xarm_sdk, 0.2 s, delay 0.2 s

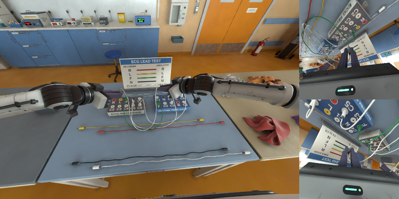R 603 -112 162, 69 43 -58, -60 79 -13, 11. L 550 129 179, 66 -44 -60, 63 76 14, 11. Base. Head -4 46. Camera 151 -6 536, 70 -5 -72, -7 -100 0
right.set_servo_cartesian([602.7, -111.7, 161.7, -167.6, 53.2, -132.4])
right.set_gripper_position(76)
left.set_servo_cartesian([549.7, 128.9, 178.9, 167.1, 51.8, 130.0])
left.set_gripper_position(76)
base.move(0.0, 0.0, 0.0)
head.move(-4.2, 45.8)

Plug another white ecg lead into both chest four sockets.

right.set_servo_cartesian([625.7, -101.8, 160.6, -172.3, 57.6, -138.6])
right.set_gripper_position(3)
left.set_servo_cartesian([564.9, 119.9, 182.4, 171.3, 56.5, 135.3])
left.set_gripper_position(3)
